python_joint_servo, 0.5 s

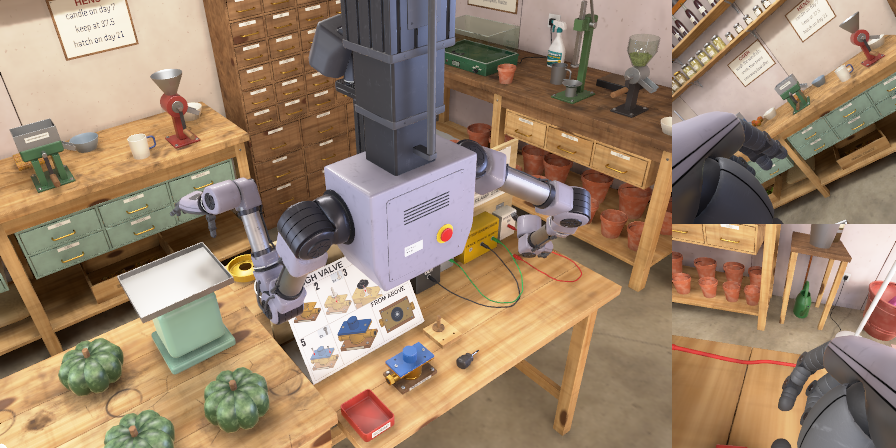R joints -46 52 79 -2 -35 152, 180 -703 827, 40 1 -91, -24 -96 -12, 12, tips 15 28 108, 23 66 110, 5 43 74, -11 40 66, -27 38 59. L joints 23 3 132 -9 -97 8, 518 315 1221, 35 7 -93, -91 -22 -36, 96, tips 15 12 123, 26 -105 124, 5 -106 125, -16 -106 122, -40 -102 103. Torso joints 576. Base. Camera -861 670 2066, 72 -42 -55, -54 -84 -8
right.servo_j([-0.801, 0.906, 1.382, -0.026, -0.609, 2.660])
right.gripper.move(0.012)
right.move_thumb(0.015, 0.028, 0.108)
right.move_index(0.023, 0.066, 0.110)
right.move_middle(0.005, 0.043, 0.074)
right.move_ring(-0.011, 0.040, 0.066)
right.move_little(-0.027, 0.038, 0.059)
left.servo_j([0.398, 0.048, 2.300, -0.152, -1.701, 0.143])
left.gripper.move(0.096)
left.move_thumb(0.015, 0.012, 0.123)
left.move_index(0.026, -0.105, 0.124)
left.move_middle(0.005, -0.106, 0.125)
left.move_ring(-0.016, -0.106, 0.122)
left.move_little(-0.040, -0.102, 0.103)
torso.move(0.576)
base.move(0.000, 0.000, 0.000)

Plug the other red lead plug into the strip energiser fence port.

right.servo_j([-0.696, 0.865, 1.358, 0.032, -0.686, 2.577])
right.move_ring(-0.012, 0.040, 0.065)
left.servo_j([0.399, 0.050, 2.299, -0.151, -1.701, 0.143])
